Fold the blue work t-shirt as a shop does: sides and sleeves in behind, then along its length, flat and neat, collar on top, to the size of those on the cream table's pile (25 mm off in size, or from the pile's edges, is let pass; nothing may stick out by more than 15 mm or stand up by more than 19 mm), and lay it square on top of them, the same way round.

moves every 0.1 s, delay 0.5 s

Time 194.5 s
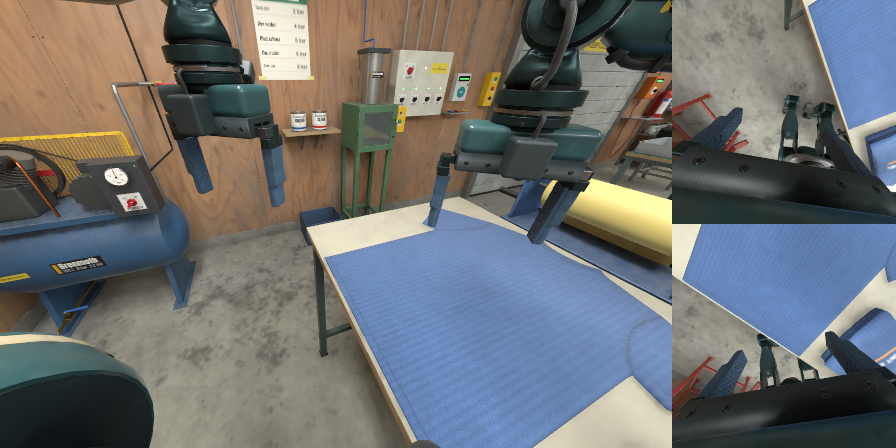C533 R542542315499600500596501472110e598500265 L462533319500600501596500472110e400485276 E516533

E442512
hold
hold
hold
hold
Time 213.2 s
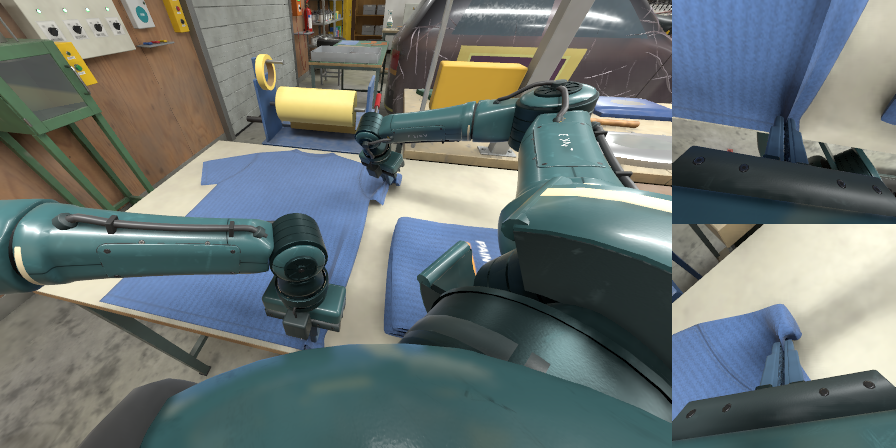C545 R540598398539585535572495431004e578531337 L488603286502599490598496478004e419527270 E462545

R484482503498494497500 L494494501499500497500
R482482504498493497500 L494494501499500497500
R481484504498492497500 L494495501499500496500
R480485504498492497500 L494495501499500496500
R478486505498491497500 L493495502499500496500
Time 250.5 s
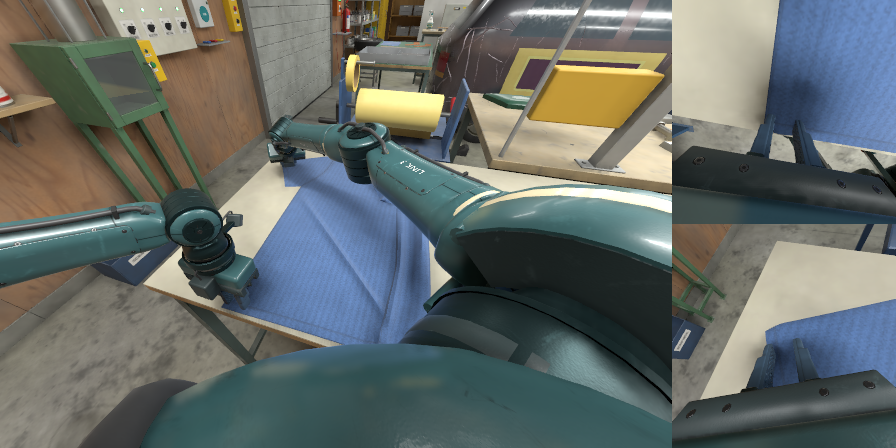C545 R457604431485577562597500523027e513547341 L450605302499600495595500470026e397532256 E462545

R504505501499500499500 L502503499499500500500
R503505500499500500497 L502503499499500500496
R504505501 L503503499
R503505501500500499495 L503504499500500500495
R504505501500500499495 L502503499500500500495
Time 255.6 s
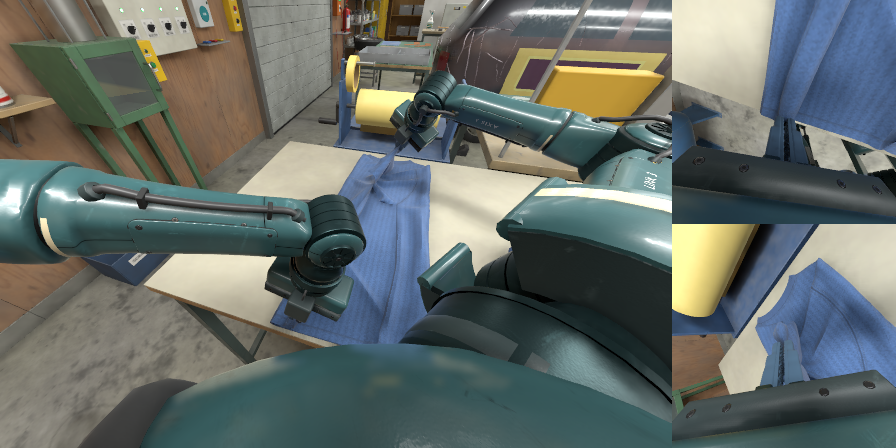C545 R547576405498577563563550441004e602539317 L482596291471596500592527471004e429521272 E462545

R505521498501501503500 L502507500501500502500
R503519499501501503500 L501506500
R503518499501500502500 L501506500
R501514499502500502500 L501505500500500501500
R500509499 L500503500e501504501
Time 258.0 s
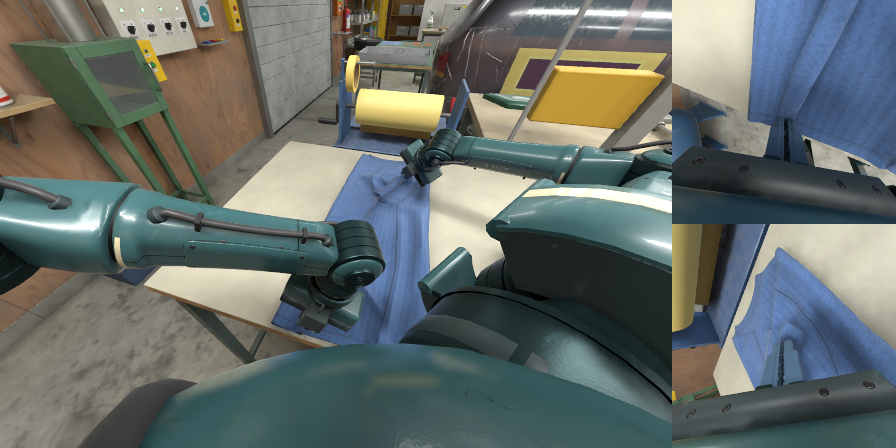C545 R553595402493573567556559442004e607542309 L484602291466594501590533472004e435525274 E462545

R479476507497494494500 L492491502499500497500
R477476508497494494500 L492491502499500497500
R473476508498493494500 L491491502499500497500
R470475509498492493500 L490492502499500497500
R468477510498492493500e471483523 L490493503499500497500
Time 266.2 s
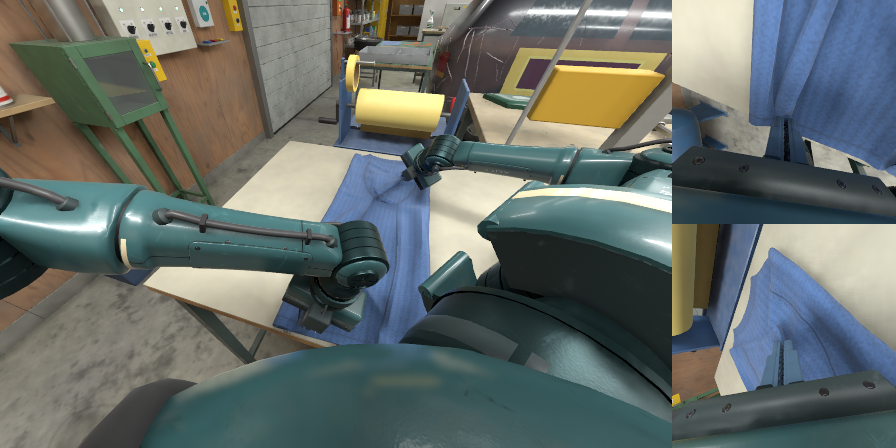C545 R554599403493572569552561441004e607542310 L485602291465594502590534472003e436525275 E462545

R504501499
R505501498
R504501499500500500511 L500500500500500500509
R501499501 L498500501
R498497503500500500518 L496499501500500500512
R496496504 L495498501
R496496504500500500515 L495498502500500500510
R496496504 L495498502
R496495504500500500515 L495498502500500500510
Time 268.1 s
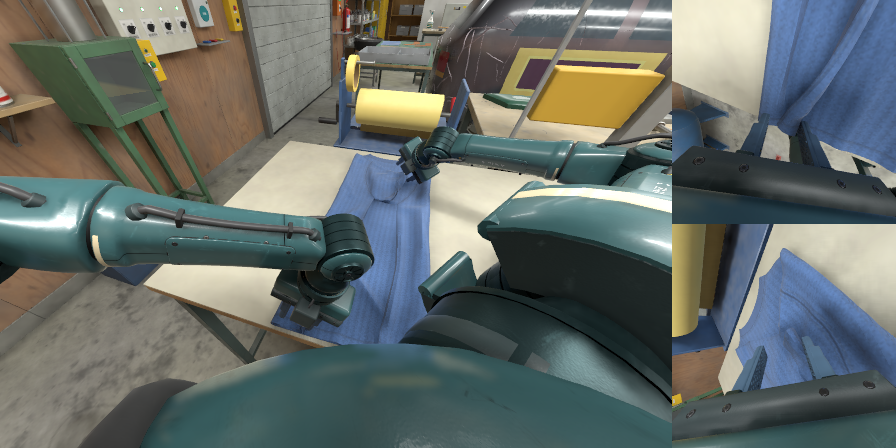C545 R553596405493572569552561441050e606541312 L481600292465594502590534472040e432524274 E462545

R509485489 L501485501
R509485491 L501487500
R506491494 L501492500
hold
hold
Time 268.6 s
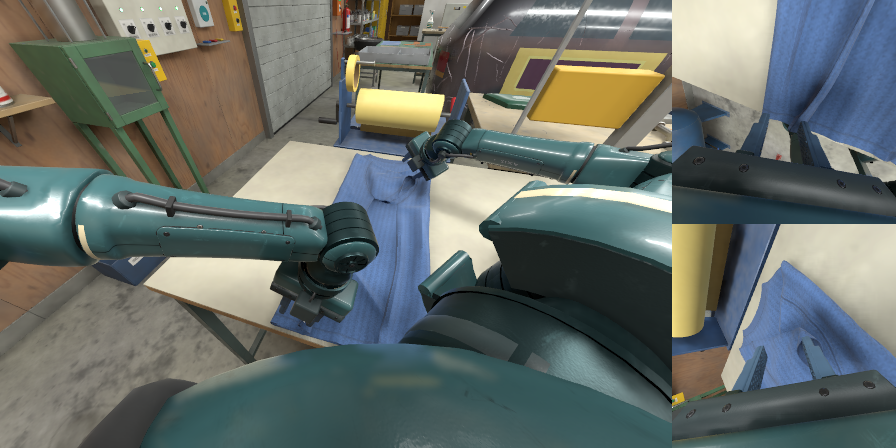C545 R557590402493572569552561441050e609542306 L482595292465594502590534472040e432522273 E462545

hold
R491498495500499501512 L494498501501502501522
R481495489499499502500e498503503 L489496502502503502500
R475493485499499502500e498502504 L484494502502504502500
R472493483499499502500e498500505 L482494502502505502500
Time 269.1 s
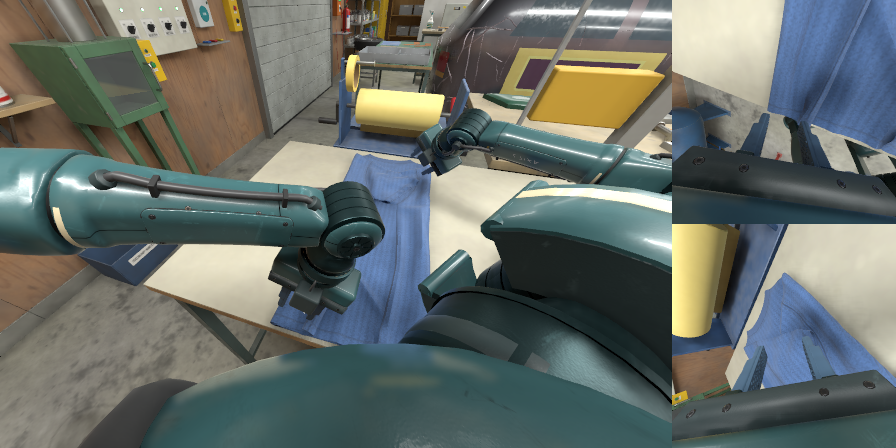C545 R560584398493572569552561441050e611543301 L482590292465594502590534472040e432519272 E462545

R469494480499498502500e497500506 L480493503503505503500
R467492480499498503500 L480493503503506503500
R464492478499498503500 L478493503503506503500
R462493476499498503500 L476493503503506503500
R460493476499497503500 L474493504503507504500
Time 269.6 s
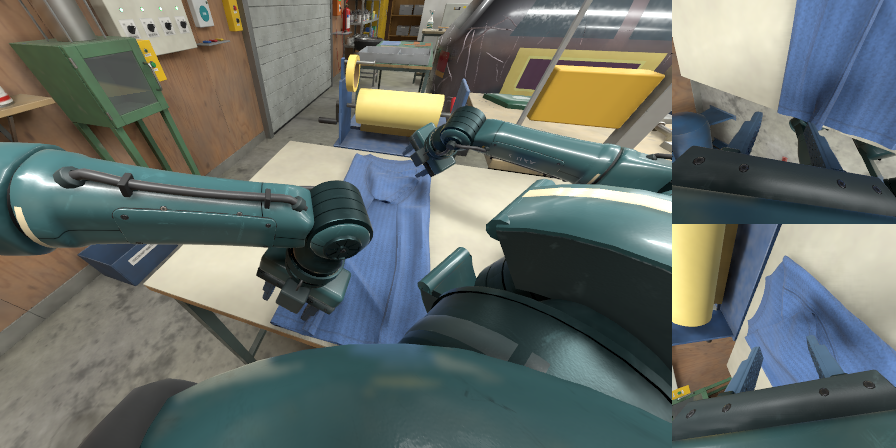C545 R552582393491573568551562441062e611543302 L477588293463593506587537468062e429518271 E462545

R459493475499497504500 L474493504503507504500e483488487
R457495474499498504500 L473494504503507504500
R456496473499498504500 L472494504503507504500
R456497473498497504500 L472495503504508504500
R455498472498497504500 L472496504504508504500
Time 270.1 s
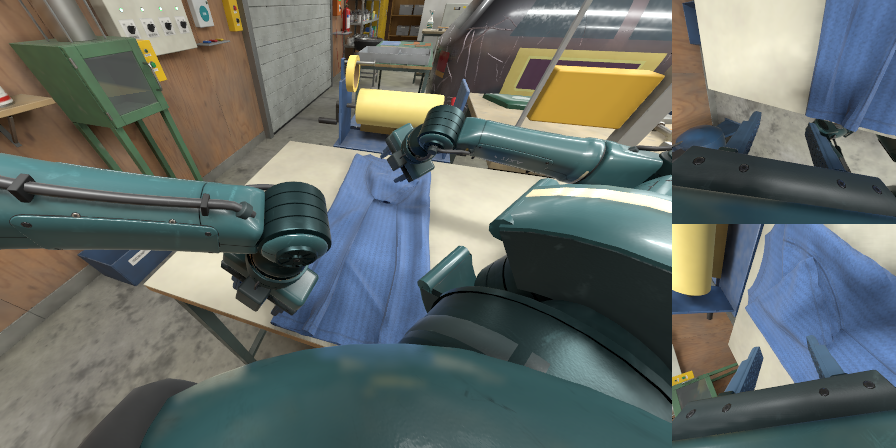C545 R535579383485573567550564442062e608542307 L467585295460590514582543462062e421513267 E462545

R455499472499497504500e467488531 L472498504504508504500
R454501472499497504500e462486531 L471499504504507504500
R455503473498498504500 L471500504504507504500
R456504473499498503500 L472501504503508504500
R457506474499497503500 L473501504503508504500
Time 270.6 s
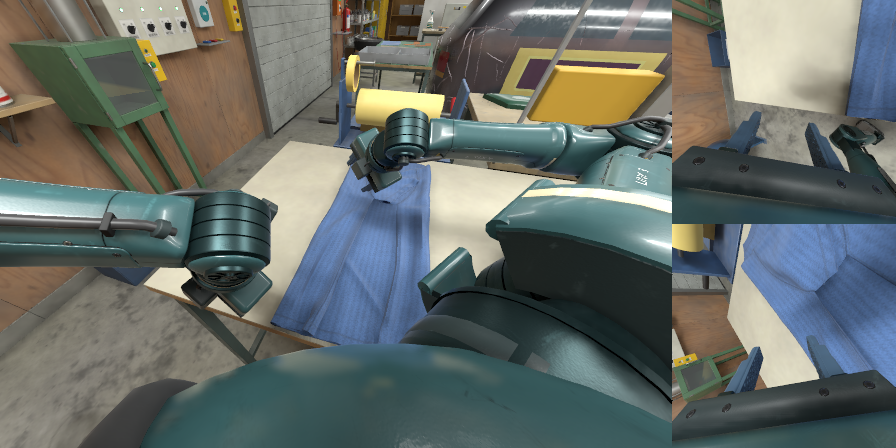C545 R510576367476573564548566442062e599538320 L451581297456585527572552454062e410509259 E462545

R458507474499497504500 L474502503503507503500
R460507475499498504500e451495517 L475503503503506503500
R461507476499498503500 L475503503504506503500
R464507478499497503500 L477503504504506503500
R465508478498497503500 L478504503503506503500
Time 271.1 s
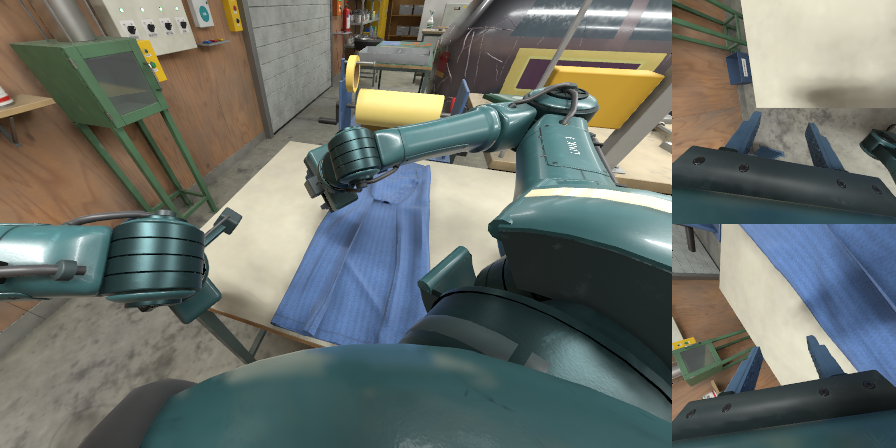C545 R486578352469573561546568443062e578532337 L436582299455580539560560448062e400507250 E462545

R468508480499498503500 L480504503502506503500
R470507482499498503500 L481504502502505503500
R474506484 L484503502502504502500
R479505487499499502500 L487503502502504502500
R487504492 L492502502
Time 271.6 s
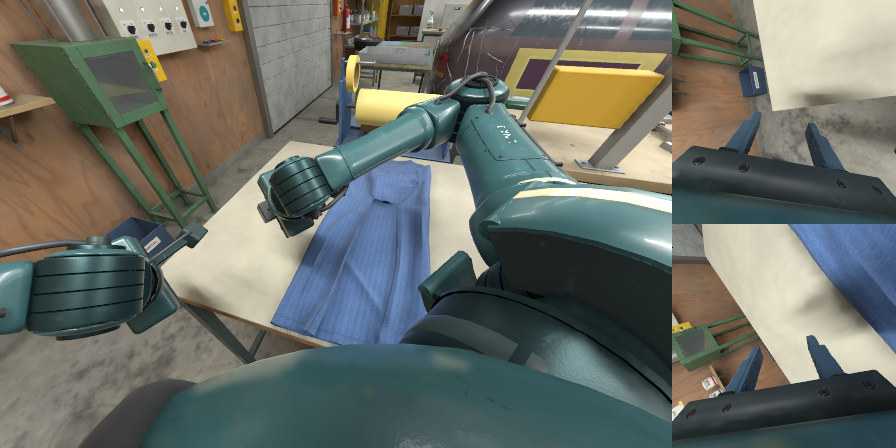C545 R465581340462572558545569444062e553531345 L423583301455574550551567445062e391509240 E462545

R496501497500499501500
L500499500
hold
hold
B498501495
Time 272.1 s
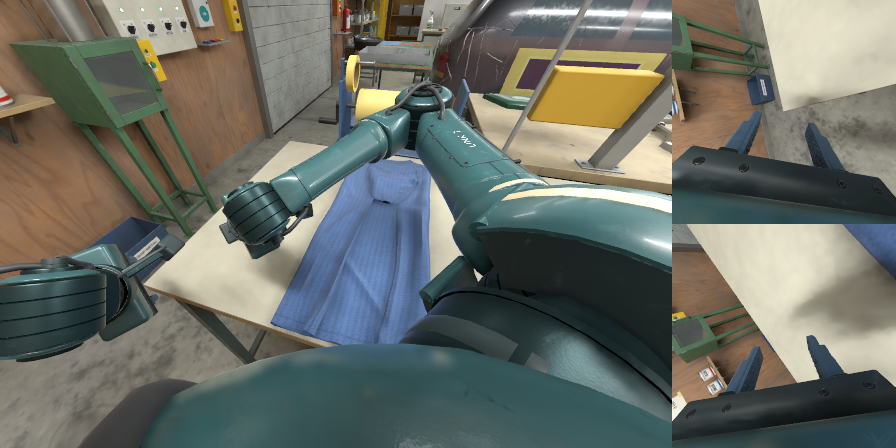C545 R451585331458571556543570443062e534534346 L414585302457571556543571444062e385511232 E462545

B495504486
R500500500 B491508475
B488512465
B485516456
B482518448
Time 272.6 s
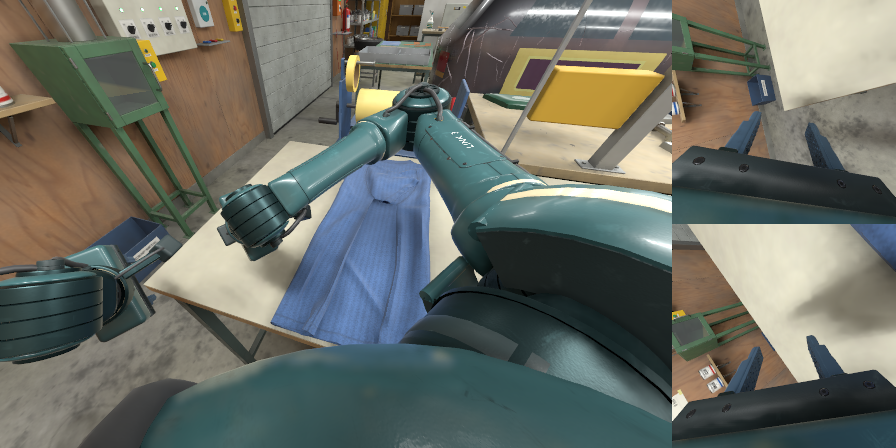C545 R451585331457571556543570444062e533534346 L414585302457571556543571444062e385511232 E462545

B480520440
B478523432
B476526427
B475527424
B474528420
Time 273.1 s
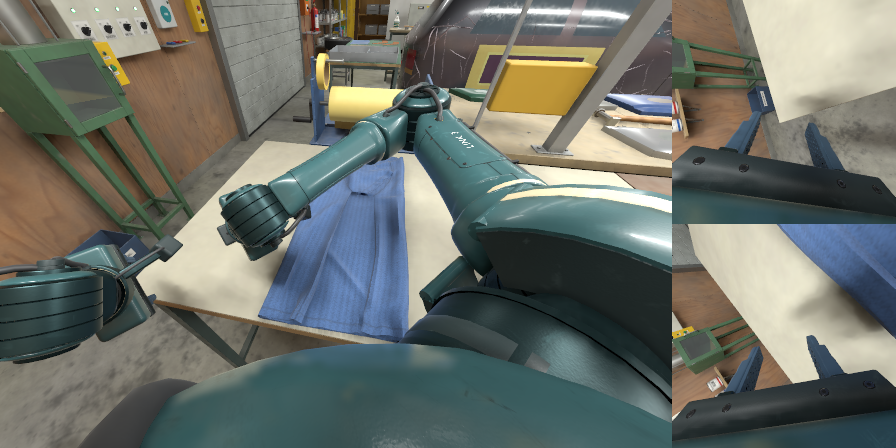C545 R451585331457571556543570444062e531534348 L414585302457571556543571444062e385511231 E462545

B474528418
B473529418
B474528420
B475527422
B476526426
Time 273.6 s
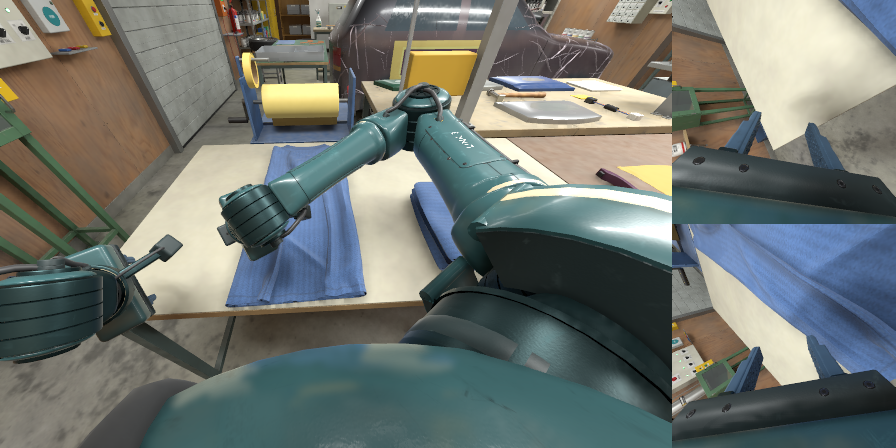C545 R451585331457571556543571444062e530534349 L414585302457571556543571444062e385511230 E462545

B477524431
B479522436
B481519443
B484516452
B487513461
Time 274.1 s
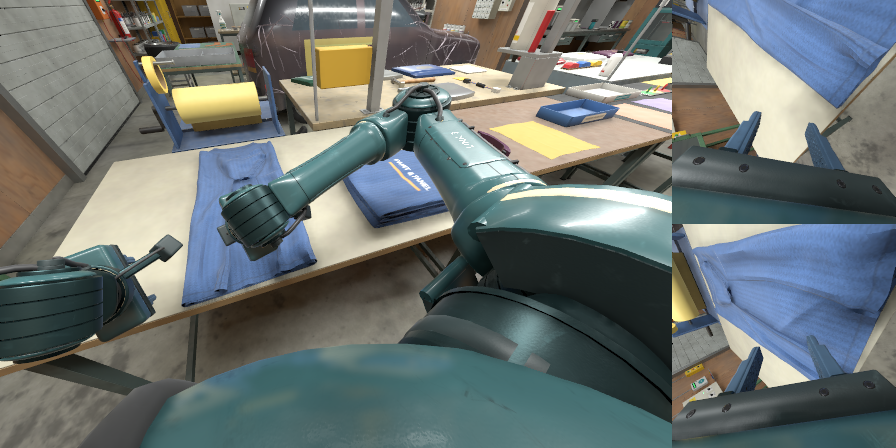C545 R451585331457571556543571444062e530534349 L414585302457571556543571444062e385511230 E462545

B490510471
B494507481
B497503491
hold
hold
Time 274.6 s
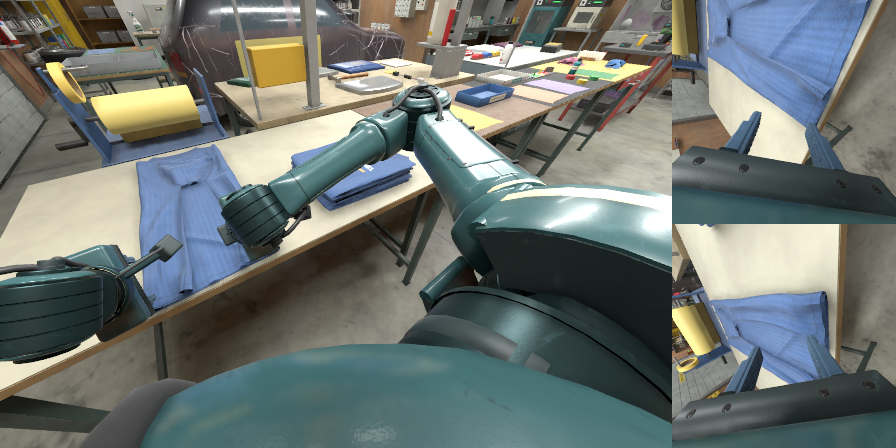C545 R451585331457571556543571444062e532534348 L414585302457570556543571444062e385511231 E462545

hold
hold
E505499
E526494
E558486
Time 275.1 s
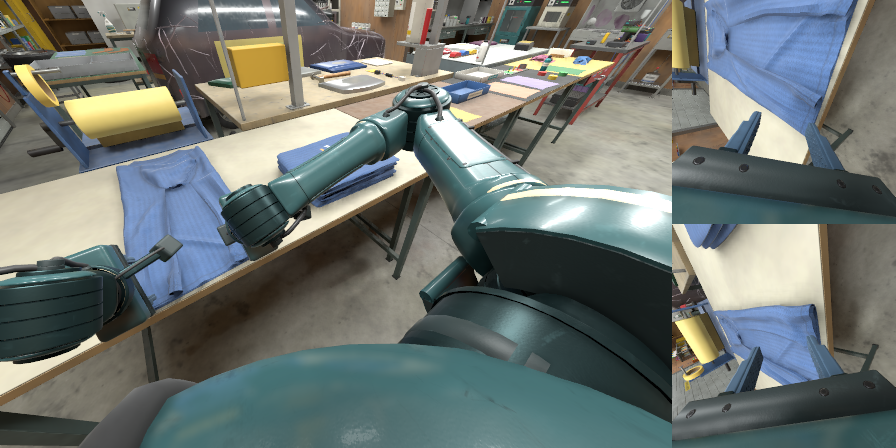C545 R451585331457571556543571444062e533534346 L414585302457571556543571444062e385511232 E462545

E591479
E611474
E613473
E596477
E562485
hold
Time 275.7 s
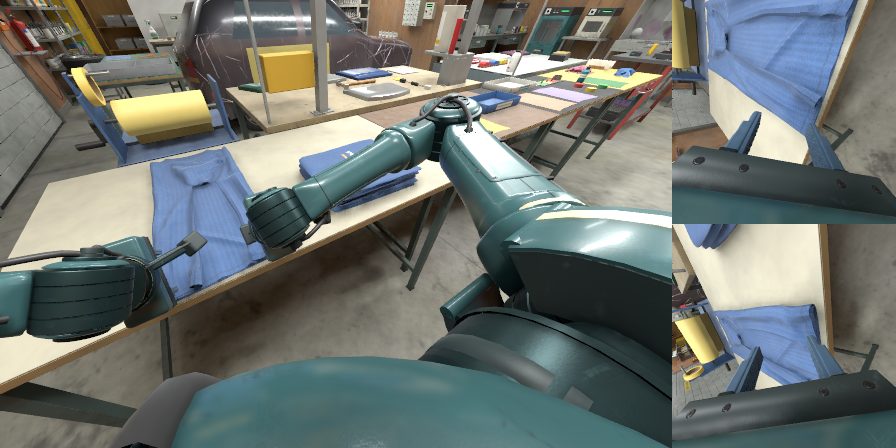C543 R465586336465571561535570438062e549535340 L424585313465571562534571438062e386512247 E470543

hold
hold
hold
hold
hold
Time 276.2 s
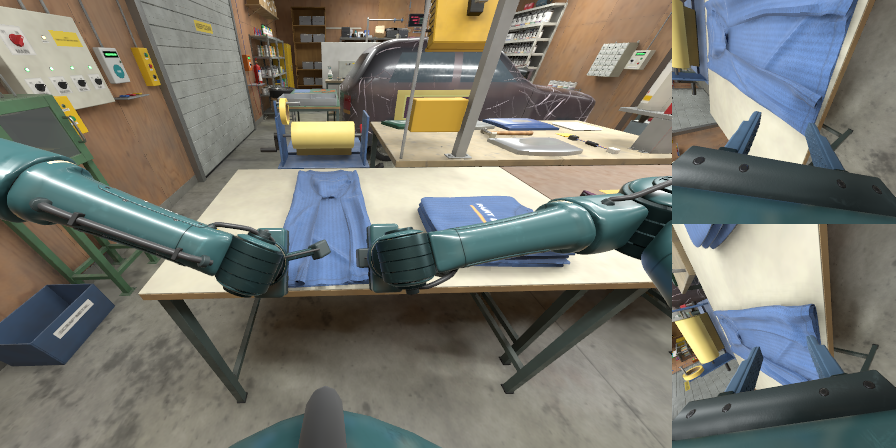C536 R520588338499571570501570429062e596537301 L473588337499571571501571429062e408514298 E499536

R500504495502501500509 L500504496502500500508
R500509490505503500517 L499509491504500500517
R501513487506505499500 L498513489506500500500
R501514486507505499515 L497515488507501500514
R500517485508505499500 L497517487508501500500
R500518486509506499508 L498518488509500500509
R500519488509507499500e470500514 L498519490509500500500
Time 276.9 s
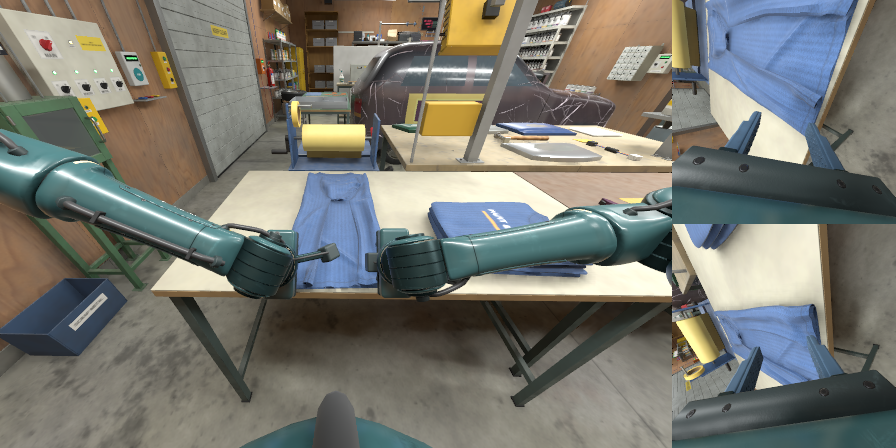C536 R523588337500571571499571429062e597538299 L476588338500570571499571430062e410515300 E500536

R501520491509506499509 L498520492509501499508
R501520496510504499500e470498511 L499521496509501499500e510531508
R501523499509501499500e470499509 L501522500510500500500e506540507
R500521504509500499500e471496508 L500521504510500500500e502540504
R500520507509500499500e468497507 L500521506509500500500e500537500
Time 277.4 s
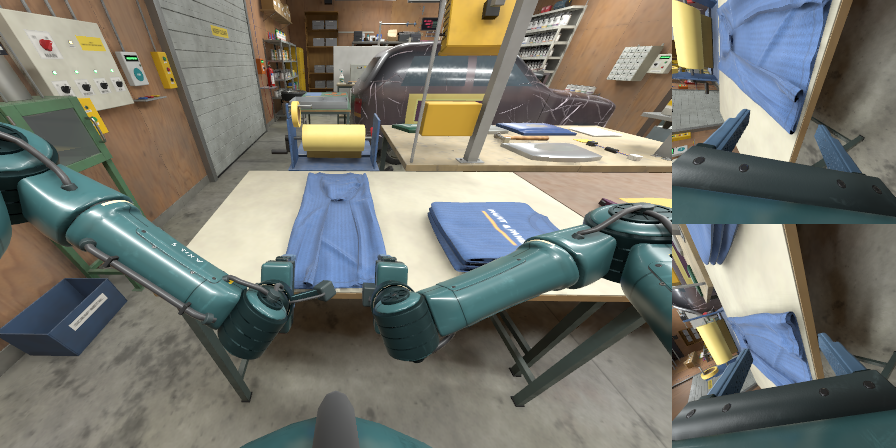C536 R523597329509560580494580441096e590546303 L475597331501560580499580440096e414523305 E500536

R501518509509500498500e466495506 L501518509509500500500e498534498
R501515511508500498500e470496504 L501515510508500500500e496530496
R501512512e481498502 L500512510505500500500e494522495
R500509511e492498501 L500509510e494512496
R501507510e498499500 L500507510e496507497
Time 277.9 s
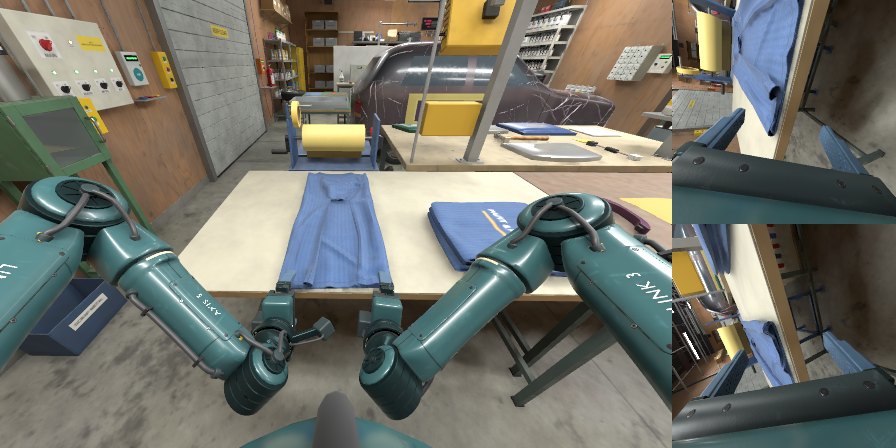C536 R523608327514545588493589456105e573545309 L474608330502545589499589455104e418541308 E500536

R500505509500500500500e499499500 L500506509e494506497
R500504508 L500504508e494507496
R500503507 L500503506e495507496
R500502504
L500501501
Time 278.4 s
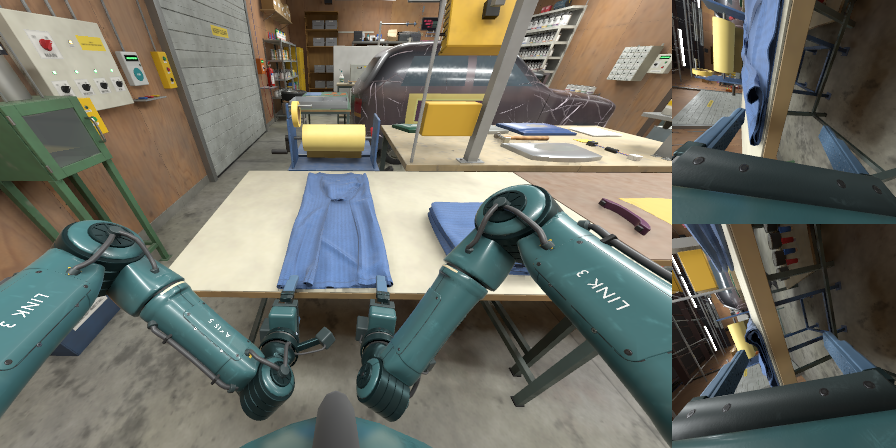C536 R524616333515534593495594466105e561544311 L474616335501534594499594466104e417555307 E500536

hold
L500500500
hold
hold
hold
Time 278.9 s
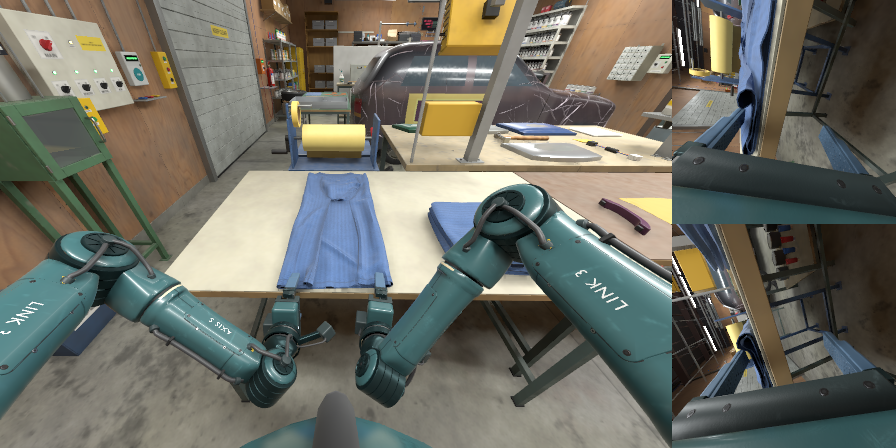C536 R524618337515534593495594466105e561544311 L474618338502535594499594466104e414558305 E500536

hold
hold
R499502501 L500501500
R499503501 L500503500e496507497
R500504500 L500504500e494511495
R500503499 L500503500e495510495
L500502500
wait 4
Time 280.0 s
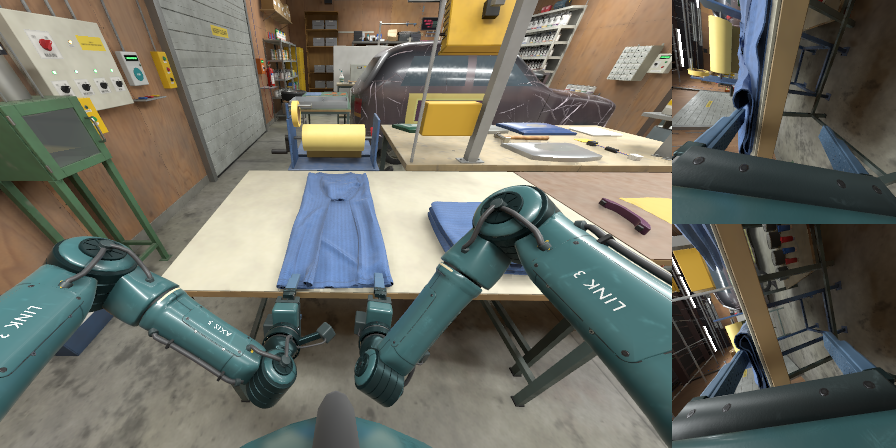C536 R524618337515534593495594466105e561544311 L474618338502535594499594465104e413560304 E500536

R500501500
R500502500 L500501500
R500502500
R500502500
L500501500
R500502500
L500501500
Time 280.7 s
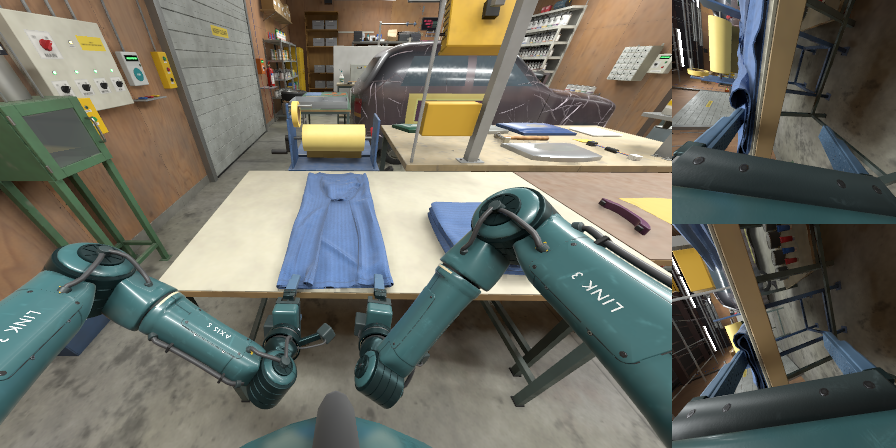C536 R524619337515534593495594466105e560545311 L474619338502535594499594466104e412561303 E500536

R500502500
R500502500 L500501500
R500502500
hold
hold
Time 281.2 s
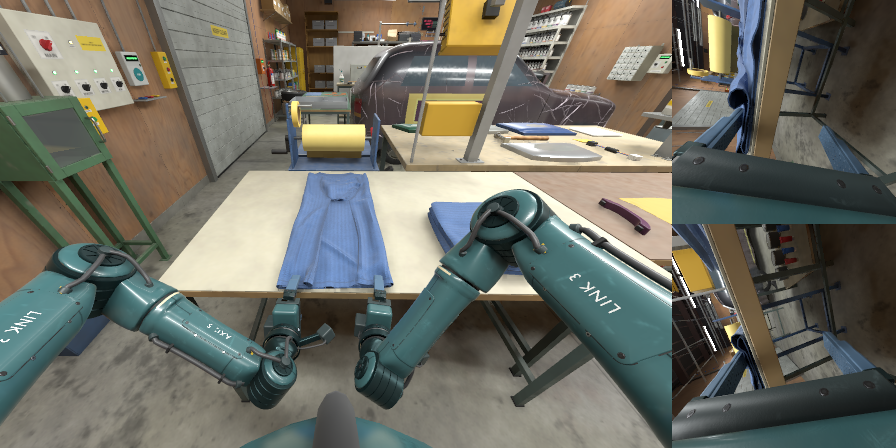C536 R524620337515534593495594466105e560546311 L474620339502534594499594466104e412562303 E500536

Re494497500
hold
R500501500 L500501500
L500502500
R500502500
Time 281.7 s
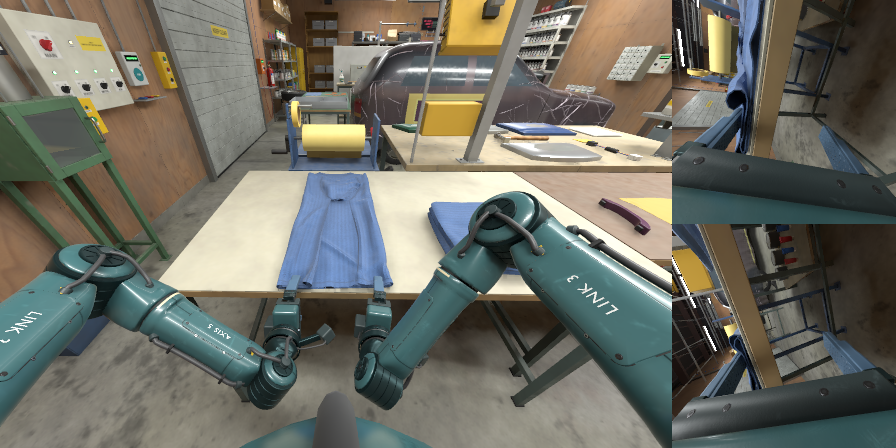C536 R524621337515534593495594466105e560546311 L474620339502534594499594466104e412562303 E500536

L500501500
hold
R500502500 L500502500
hold
L500501500
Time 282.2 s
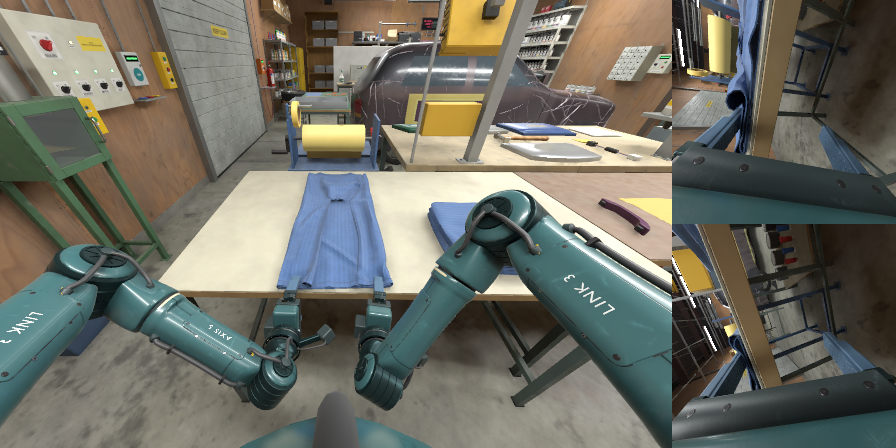C536 R524621337515534593495594467105e558546311 L474620339502534594499594466104e412562303 E500536

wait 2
R500502499 L500502499
R500502497 L500502497
R500502495 L500501495
R500502494 L500501494
R500502493 L500502493
R500502492 L500502492
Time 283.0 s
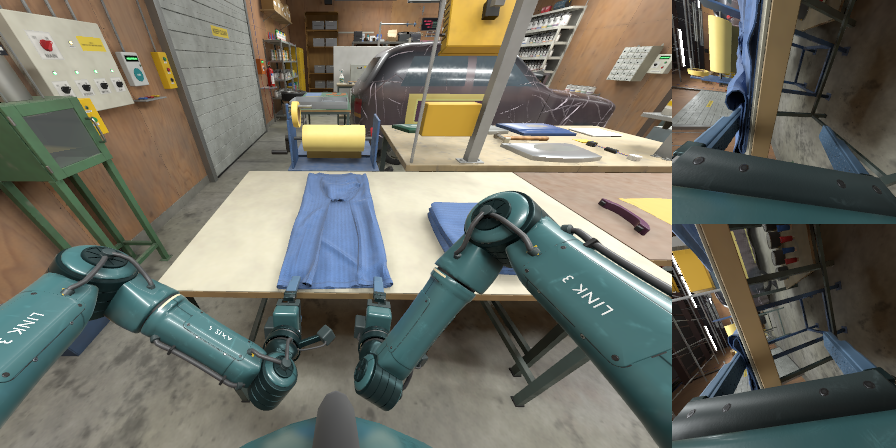C536 R524622337515533593495594467105e558546311 L474621339502534594499594466104e412562303 E500536

R500502492 L500501492
R500502492 L500502493
R500502492 L500502493
R500502492 L500502492
R500503493 L500502492
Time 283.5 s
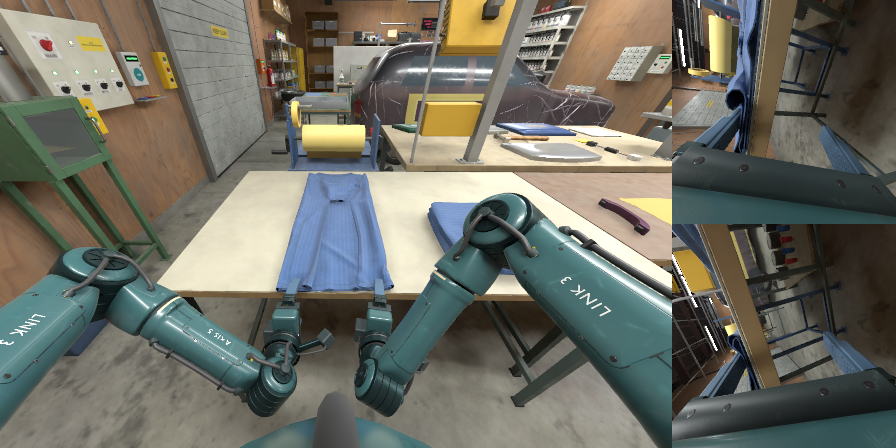C536 R524622335515533593495594467105e558547311 L474621336502534594499594466104e412563303 E500536

R500503494 L500502494
hold
R500502498
hold
hold
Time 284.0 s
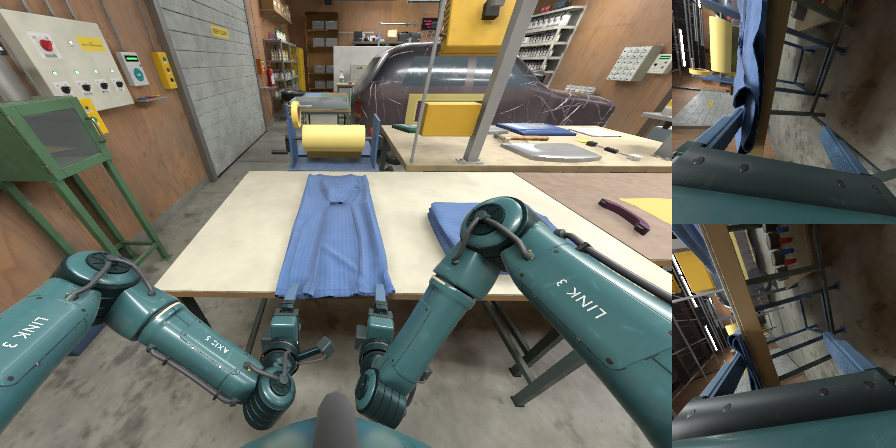C536 R523622331515533593495594467105e557548311 L474621333502534594499594466104e412565302 E500536

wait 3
R500502498 L500502498
R500502496 L500502497e495506496
R500502495 L500502496e493509494
R500502495499500500488 L499501497499500500489e493508494
R500500497 L499499499e494505495
R500497500499500500478 L499497501499500500479e494503496
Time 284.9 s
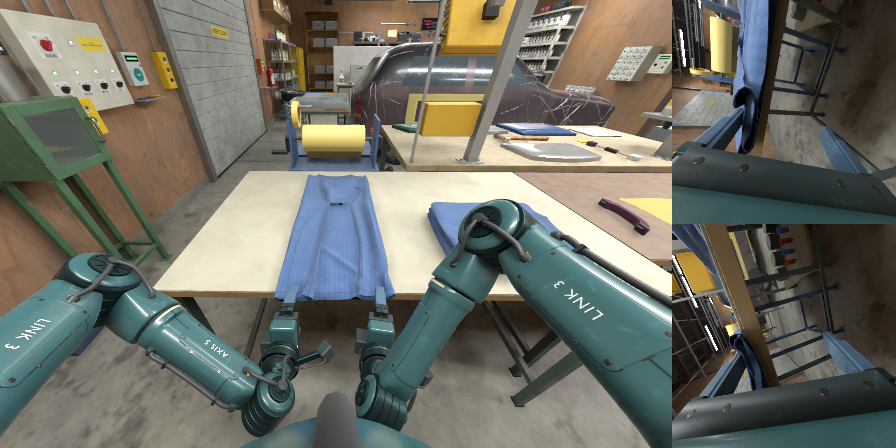C536 R523622330515533593495594467106e557549311 L474621331502534594499594466104e413566302 E500536

R500494504 L500496503e494502496
R500493504499500500484 L500494504500500500484e494501496
R500493503 L499492505
R500492503500500500485 L499492504499500500485
R500492503500500500500 L500492503
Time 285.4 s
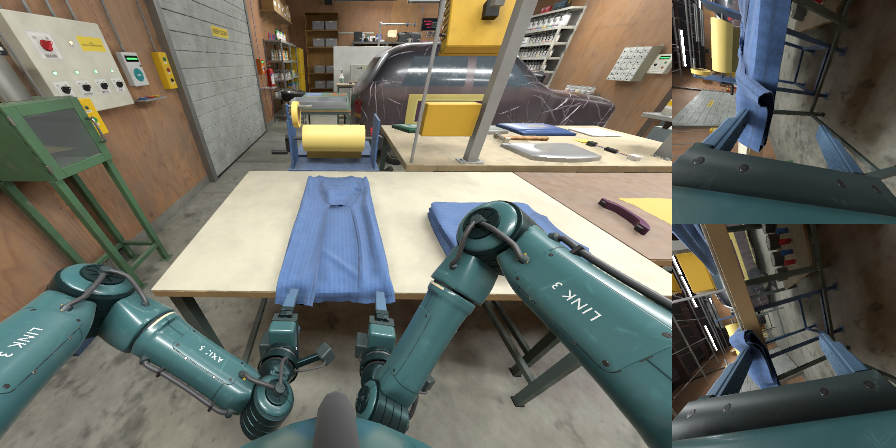C536 R523621328515533593495594467089e556550311 L474620330502534594499594466089e410569300 E500536

R500493502500500500485 L500493503500500500485
R500494502 L500493503
R500494502500500500485 L500494503500500500485
R500494503 L500494503
R500494503500500500486 L500494503500500500486
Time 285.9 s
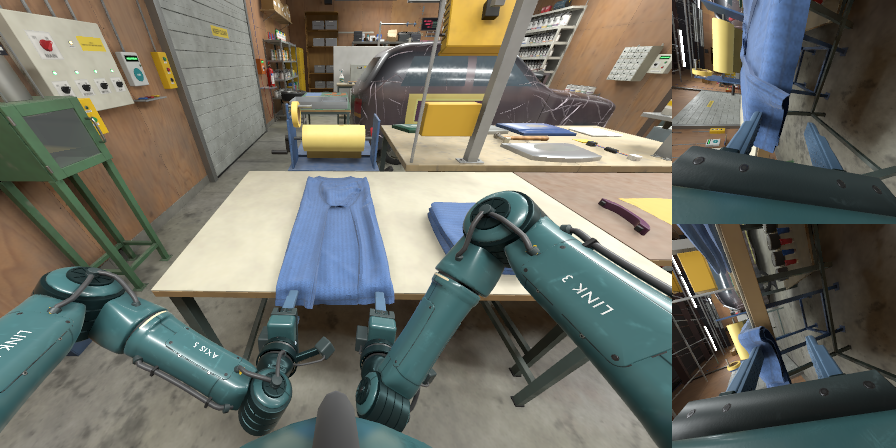C536 R523617329515534593495594467057e558546311 L474616331502534594499594466057e408568299 E500536

R500494502 L500494503
R500494502500500500488 L500494503500500500490
R500494503 L500494503500500500490
R500494503500500500493 L500495502500500500493
R500496502500500500494 L500496502500500500494
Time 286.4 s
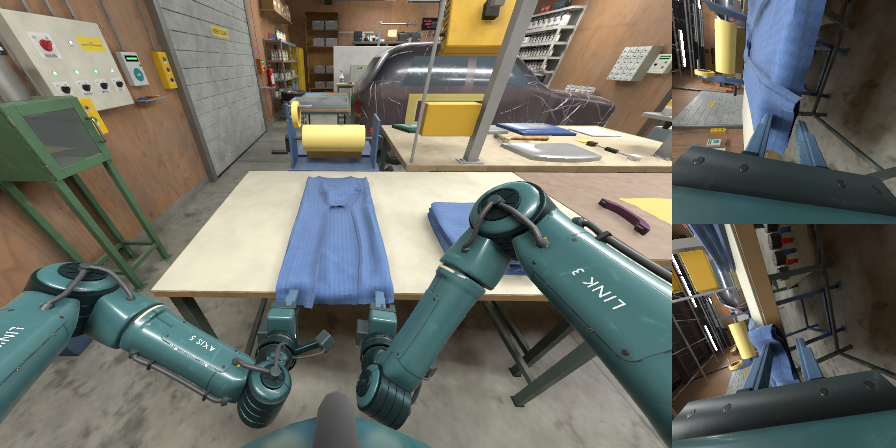C536 R523614330515534593495594467029e559543311 L474613332502534594499594466029e407566299 E500536

R500497501 L500496502
R500498501500500500495
hold
hold
hold
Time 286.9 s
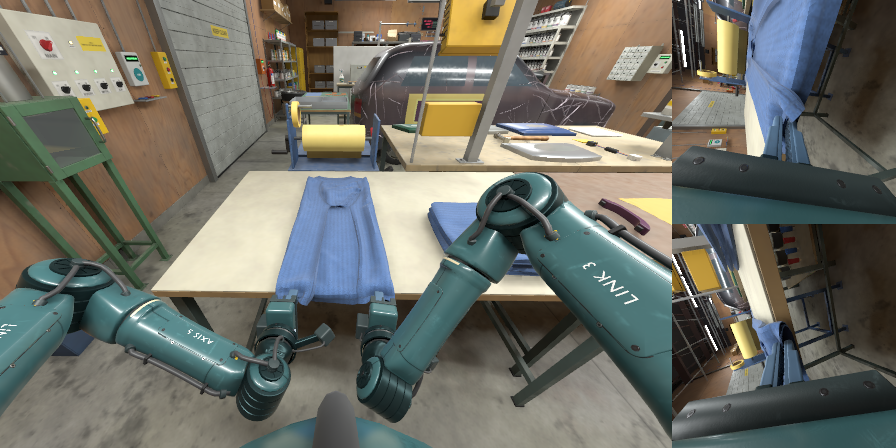C536 R523611331515534593495594467004e560540311 L474610333502534594499594466005e406565299 E500536

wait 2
R500500498e494496500 L500499499
R500499495e490494500 L500498496
R500499492e491496500 L500499493
R500499491e491497500 L500499492
R500499492e490496500 L500500492
R500499494500500500516e491495500 L500500493500500499514
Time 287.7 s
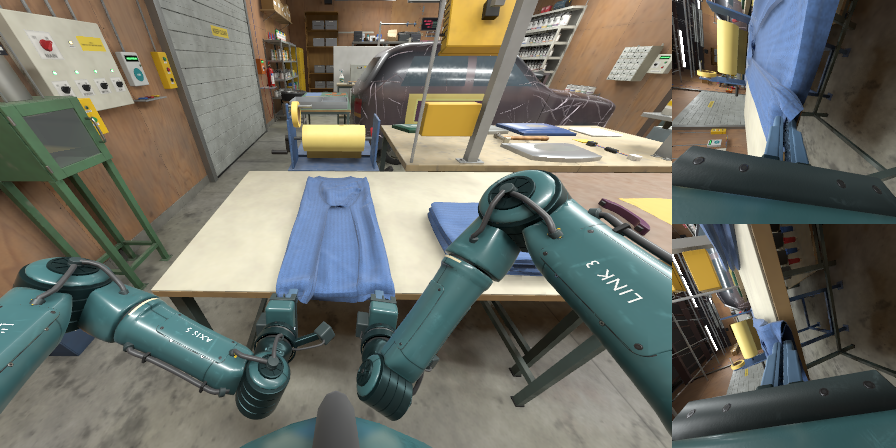C536 R523610332515534593495594467003e560539311 L474609333502534594499594466005e406564299 E500536

R500503495e491498500 L500503495
R500505496499501500528e490501499 L499505497500499500525
R500507497e493503500 L499507498
R500507497500500500524e495506500 L500507498500500500521
R500507497e493504500 L501507497
